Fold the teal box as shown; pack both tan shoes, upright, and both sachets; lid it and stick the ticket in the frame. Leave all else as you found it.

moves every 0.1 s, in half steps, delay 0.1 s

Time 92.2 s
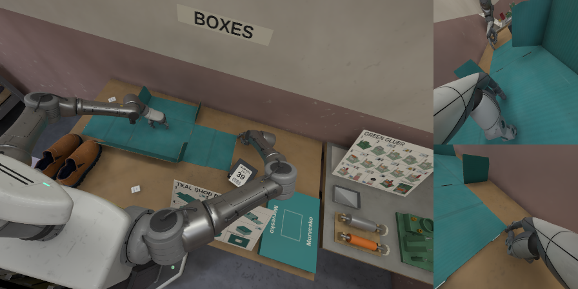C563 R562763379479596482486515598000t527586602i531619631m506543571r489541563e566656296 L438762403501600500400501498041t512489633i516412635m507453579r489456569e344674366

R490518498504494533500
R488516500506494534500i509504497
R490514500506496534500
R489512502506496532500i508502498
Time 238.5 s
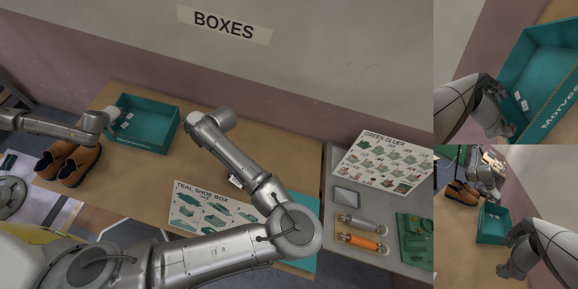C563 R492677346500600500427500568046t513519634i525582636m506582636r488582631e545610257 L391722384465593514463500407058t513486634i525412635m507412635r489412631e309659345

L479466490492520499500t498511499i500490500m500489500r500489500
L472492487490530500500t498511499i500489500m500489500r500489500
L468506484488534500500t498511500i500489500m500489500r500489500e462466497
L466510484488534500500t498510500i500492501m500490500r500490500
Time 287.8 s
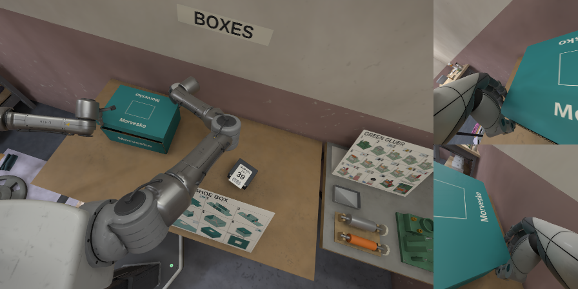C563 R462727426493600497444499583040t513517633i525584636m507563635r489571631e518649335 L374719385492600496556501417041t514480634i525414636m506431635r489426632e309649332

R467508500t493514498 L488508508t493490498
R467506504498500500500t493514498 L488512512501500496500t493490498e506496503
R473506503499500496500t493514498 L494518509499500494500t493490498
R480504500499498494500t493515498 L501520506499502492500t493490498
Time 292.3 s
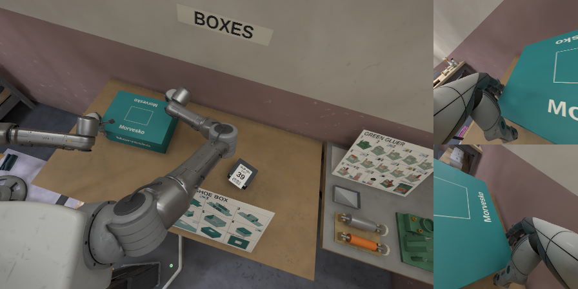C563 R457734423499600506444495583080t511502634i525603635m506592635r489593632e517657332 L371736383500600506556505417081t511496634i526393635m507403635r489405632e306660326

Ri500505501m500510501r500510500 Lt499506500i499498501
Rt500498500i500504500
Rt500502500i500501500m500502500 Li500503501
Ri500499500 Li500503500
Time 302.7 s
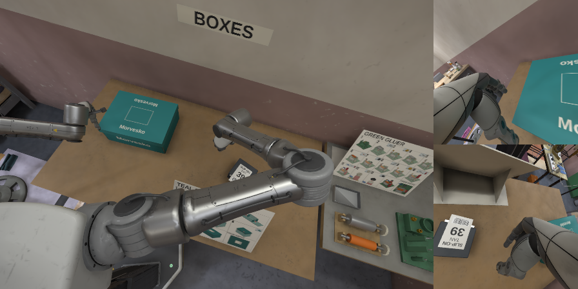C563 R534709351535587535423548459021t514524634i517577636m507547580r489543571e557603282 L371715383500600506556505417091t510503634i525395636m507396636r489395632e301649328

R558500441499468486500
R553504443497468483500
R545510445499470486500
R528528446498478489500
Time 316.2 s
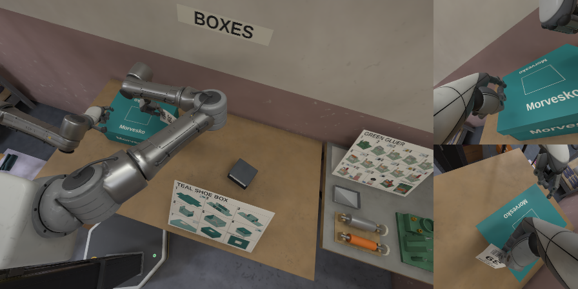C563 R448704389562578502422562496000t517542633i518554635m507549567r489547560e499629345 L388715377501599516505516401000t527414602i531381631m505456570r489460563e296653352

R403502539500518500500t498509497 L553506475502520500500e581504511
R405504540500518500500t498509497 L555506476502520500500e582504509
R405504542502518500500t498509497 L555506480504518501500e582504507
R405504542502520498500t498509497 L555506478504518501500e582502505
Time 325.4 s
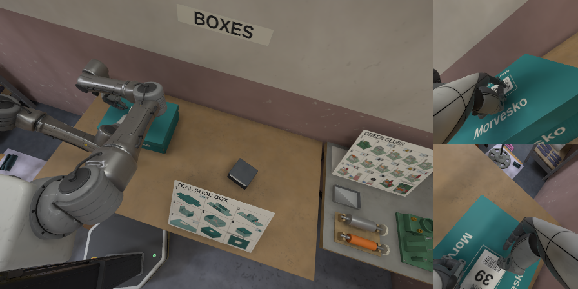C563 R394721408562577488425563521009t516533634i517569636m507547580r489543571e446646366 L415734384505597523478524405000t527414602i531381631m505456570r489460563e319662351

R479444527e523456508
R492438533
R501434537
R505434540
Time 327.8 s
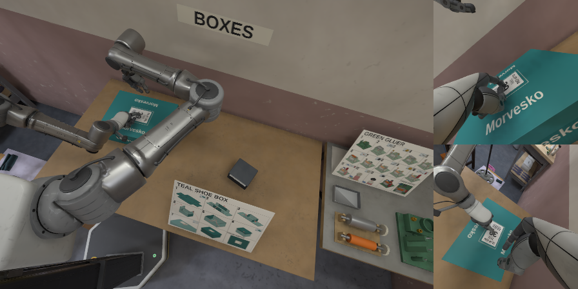C563 R436679399540591490416541535009t516533634i517569636m507547580r489543571e499622346 L408734387505598522478522405000t527414602i530379630m505456570r489460563e312659351

R586500463502506513500 L495484507i501504502
R584498463502508513500 L473480513i501504501e508476512
R583496460501508514500 L451482513i500501500e488474512
R581496458502506513500 L449492511i500499499e491484506
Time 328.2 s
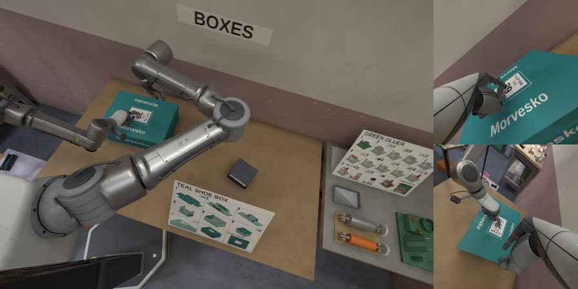C563 R455678390530595490414531540009t516533634i517569636m507547580r489543571e516617326 L406731388504598521478521405000t527414602i532382632m505456570r489460563e310657352

R579496456502506513500 L462504507e506494503
R579496456502506513500 L481516505
R576498463502506513500 L493524503
R546502482501504508500 L499528504
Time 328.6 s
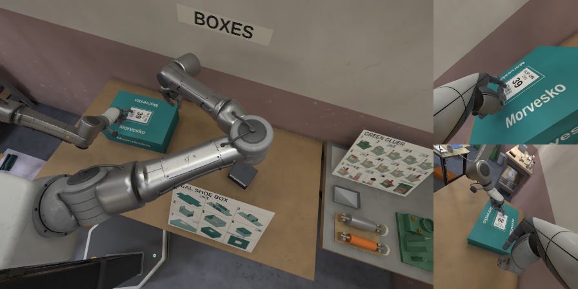C563 R473676380519598492413521545009t516533634i517569636m507547580r489543571e525606304 L398731389504598520478521405000t527414602i532381631m505456570r489460563e303655353

R514506501 L499528506
L499520508
Li499502501
R495506505
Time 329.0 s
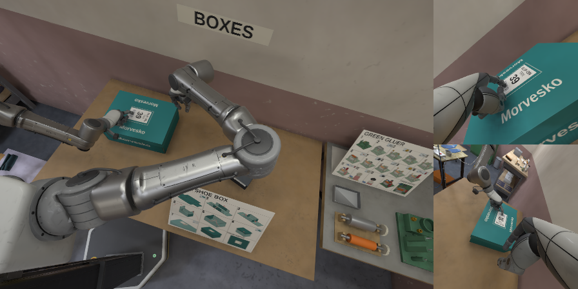C563 R479676377515599493413517546009t516533634i517569636m507547580r489543571e526603299 L398734389505598521478522405000t527414602i532380630m505456570r489460563e304658351

hold
Li500503502
L495512505
Rt500498500i500501500 L495510505
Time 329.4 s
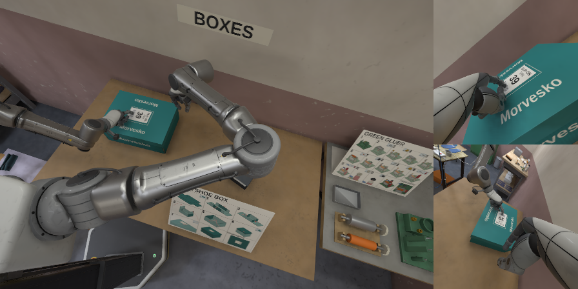C563 R479676377516599493413517546009t516533634i517569636m507547580r489543571e526603299 L398734389505597522478523405000t527414602i531380631m505456570r489460563e304658351

Rt499495500i500505500 L495498505
Rt499492500i500508500 L497482508e530478514
Rt498490500i499510500 L495460507e525464519
Rt498489500i499511500 L489442502i500499500e515456519
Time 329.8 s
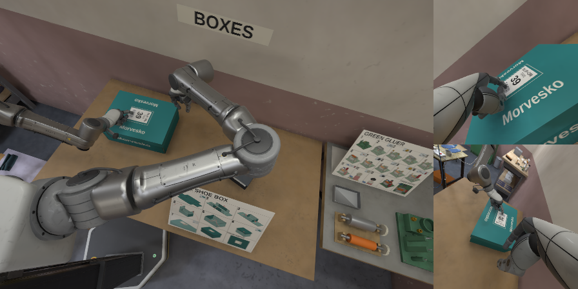C563 R479676378516598492413517546015t515529634i517573636m507547580r489543571e526603299 L398732389505598521478522405000t527415602i531383632m505456570r489460563e303656352

Rt498489500i500511500 L474434499496506501500i500499499e497446518
Rt498491500i500509500 L453432502496512501500i500499499e477434516
R492502499 L431438502493520503500i500499499e455426510
L414442501491526504500e439418501
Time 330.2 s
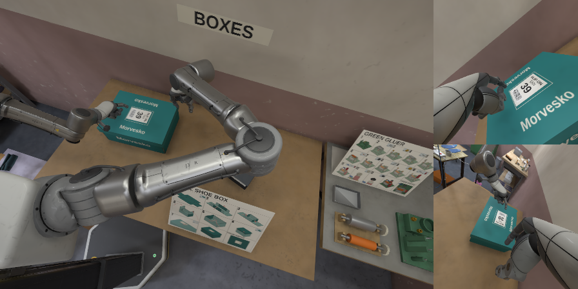C563 R480676378515599492413517546035t513516634i516586636m507547580r489543571e526602298 L393718390505598519473520406000t527415602i531382631m505456570r489460563e294645354

L408444503489528506500e436408494
L408444505489530506500e437402486
L409446508489530504500e444398482
L409444508489528504500e456394476
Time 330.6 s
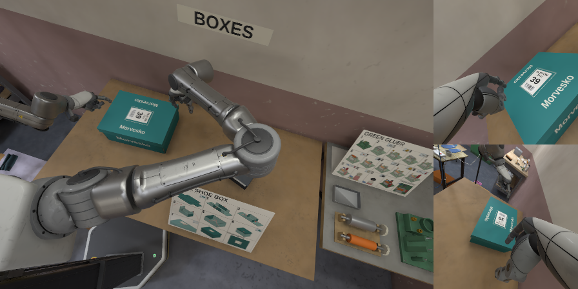C563 R479676377516599493413517546038t512513634i516589636m507547580r489543571e526602298 L374704388504599512453512412000t527415602i531381631m505456570r489460563e273626350

L409444506489528504500e461388470
L409444506489530504500
L408446505489530506500
L414448505489526506500
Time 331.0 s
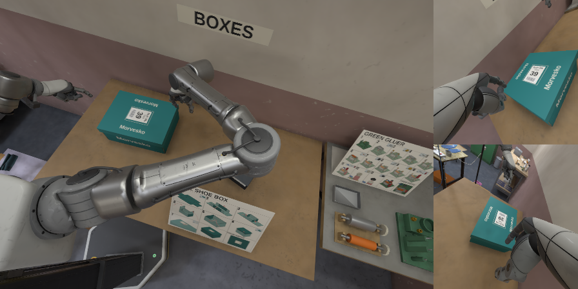C563 R479676378515599492413517546038t512513634i516589636m507547580r489543571e526602299 L355691388502600505435505424000t527415602i531381631m505456570r489460563e258605339

L446466504493516503500
L479490506
hold
hold
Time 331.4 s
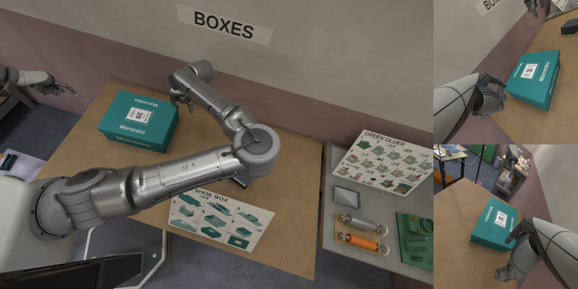C563 R479676377516598492413517546038t512513634i516589636m507547580r489543571e526602299 L343683388500600501426501433000t527415602i531381631m505456570r489460563e256589333

hold
hold
Lt499502503
Lt496515516i498502502m500504510r500501505
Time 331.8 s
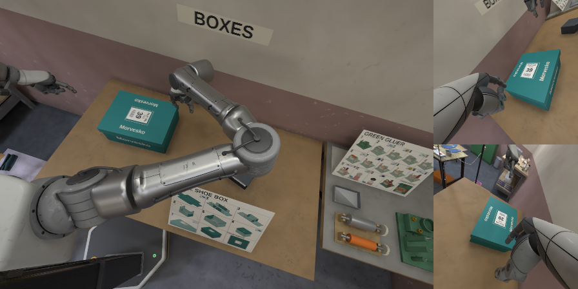C563 R479676378515598492413517546038t512513634i516589636m507547580r489543571e526603299 L343684388500600500426500433000t527415602i531381631m505456570r489460563e257588333

Lt489549533i496504503m500491540r500501529
Lt484579531i494506504m501455562r499479559
Lt487573517m501431554r498442561
Lt491554500m501440526r499434539
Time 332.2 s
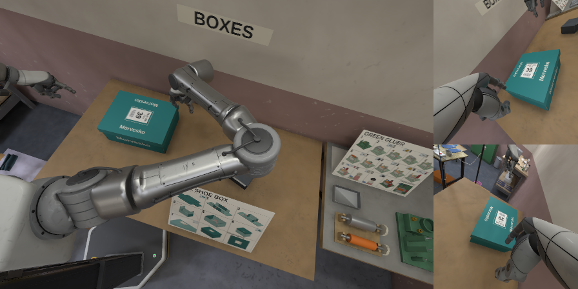C563 R479676377516598493413517546038t512513634i516589636m507547580r489543571e526602299 L343683388500600501426500433022t518456634i527385634m505450610r489462594e257588333

Lr501453511
Lm500489499r501479499
Lr501487498
Lm500497500r500491499
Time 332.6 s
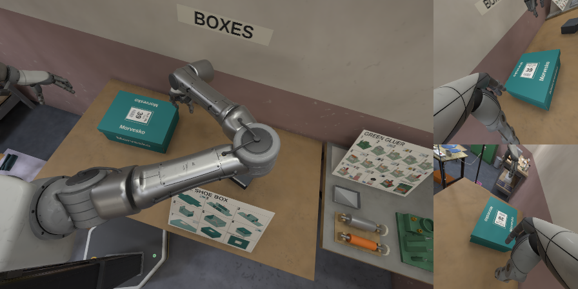C563 R479676378516598492413517546038t512513634i516589636m507547580r489543571e526603299 L343684388500600500426500433103t509509633i525387635m506390636r489396632e257588333

hold
hold
hold
hold
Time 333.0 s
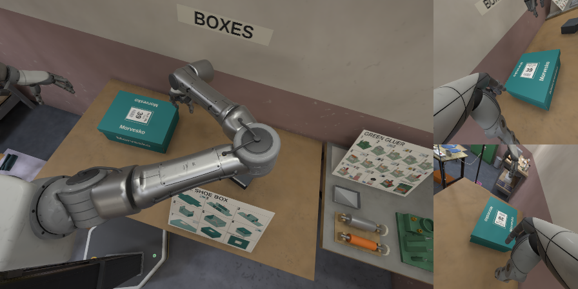C563 R479676377516598492413517546038t512513634i516589636m507547580r489543571e526602299 L343684388500600500426500433104t509510633i525387635m506387635r489387631e257588333

hold
hold
hold
hold
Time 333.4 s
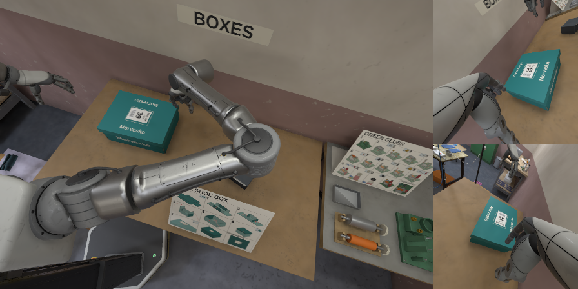C563 R479676377516598492413517546038t512513634i516589636m507547580r489543571e526602299 L343684388500600500426500433104t509510633i525387635m506387635r489387631e257588333

hold
hold
hold
hold
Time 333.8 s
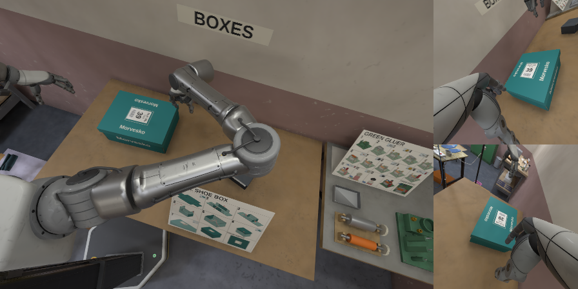C563 R479676378516598492413517546038t512513634i516589636m507547580r489543571e526602299 L343684388500600500426500433104t509510633i525387635m506387635r489387631e257588333

done
